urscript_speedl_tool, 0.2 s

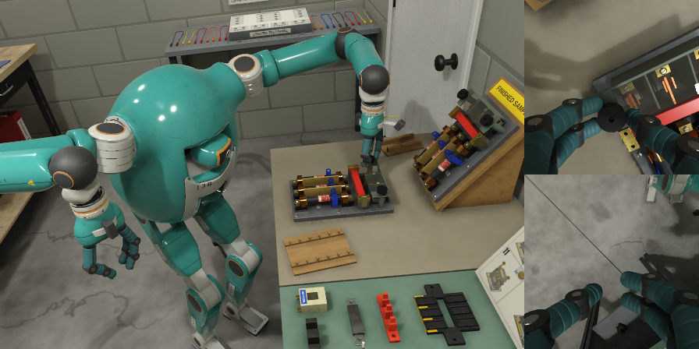R -345 600 565, 0 100 0, 63 0 78, 17, tips 0 -17 145, 12 16 146, -12 16 147. L 227 695 989, 0 100 1, -48 0 -88, 20, tips 0 21 146, 12 -17 147, -12 -16 147. Base. Camera 772, -6 59 81, 99 11 0

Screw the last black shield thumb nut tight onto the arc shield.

speedl(in_tool([0.000, 0.000, 0.000, 0.00, 0.00, 0.00]), a=5) # right
rq_move(222) # right
set_thumb([0.000, 0.000, 0.000]) # right
set_index([0.000, 0.000, 0.000]) # right
set_middle([0.000, 0.000, 0.000]) # right
speedl(in_tool([-0.006, -0.001, 0.003, 0.01, 0.01, 2.19]), a=5) # left
rq_move(251) # left
set_thumb([0.000, -0.053, -0.020]) # left
set_index([0.000, 0.024, -0.015]) # left
set_middle([0.000, 0.030, -0.016]) # left
set_base([0.000, 0.000, 0.00])
